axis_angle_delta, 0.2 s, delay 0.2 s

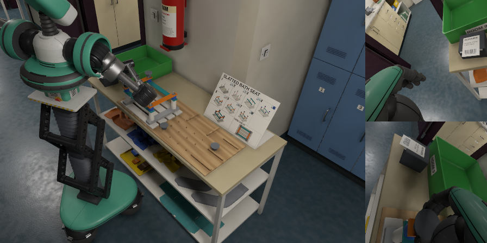R 400 -103 172, -1 0 -100, 79 61 -1, 28, tips 14 24 124, 23 69 125, 6 66 124, -10 42 56, -22 42 51. L 329 378 331, 0 0 -100, -100 -1 0, 96, tips 15 12 123, 21 -106 124, 4 -106 125, -13 -107 122, -28 -104 102. Base. Camera -978 -984 1220, 72 26 -65, 35 -94 2

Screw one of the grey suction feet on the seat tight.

right position: 0.1 0.1 0.1; rotation: -0.01 0.00 -1.00 53.5; gripper: 1.4; thumb: 0.4 1.8 -0.4; index: 0.0 -0.7 -0.1; middle: 0.0 -0.4 -0.1; ring: 0.0 0.1 -0.1; little: 0.0 0.0 0.0
left position: 0.0 0.1 0.0
base: 0.0 0.0 0.0
